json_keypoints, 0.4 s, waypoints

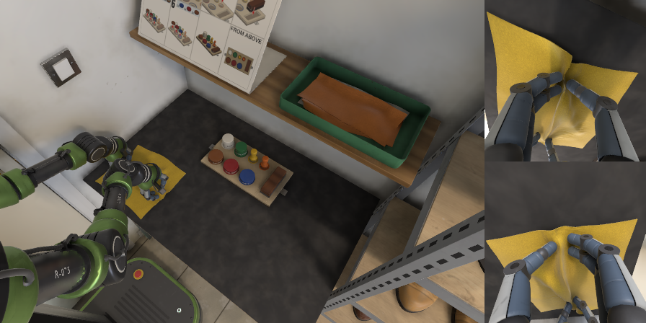R 413 91 18, 0 0 -100, -100 7 0, 16, tips 0 -21 146, 12 12 147, -12 11 147. L 421 262 17, 0 0 -100, 97 23 0, 6, tips 0 10 146, 12 -13 147, -12 -12 147. Base. Camera 210 -426 991, 43 30 -85, 59 -81 1
{"right": {"points": [412.5, 90.8, 137.6, 430.4, 89.6, 17.6, 394.9, 92.1, 17.6], "thumb": [0.0, -21.5, 145.8], "index": [11.5, 11.8, 146.6], "middle": [-11.5, 10.8, 147.0]}, "left": {"points": [420.4, 262.3, 137.4, 433.0, 264.8, 17.4, 408.1, 259.0, 17.4], "thumb": [0.0, 10.3, 145.8], "index": [11.5, -12.6, 146.7], "middle": [-11.5, -12.2, 146.8]}, "base": [0.0, 0.0, 0.000]}

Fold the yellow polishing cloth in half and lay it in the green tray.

{"right": {"points": [410.2, 90.2, 135.1, 419.8, 89.4, 15.1, 399.8, 90.8, 15.1], "thumb": [0.0, -20.5, 145.9], "index": [11.5, 3.8, 146.9], "middle": [-11.5, 1.8, 147.3]}, "left": {"points": [418.7, 262.3, 135.1, 428.2, 264.2, 15.0, 408.8, 259.6, 15.1], "thumb": [0.0, 2.0, 146.0], "index": [11.5, -8.1, 146.8], "middle": [-11.5, -4.7, 146.7]}, "base": [-0.1, -0.3, 0.000]}
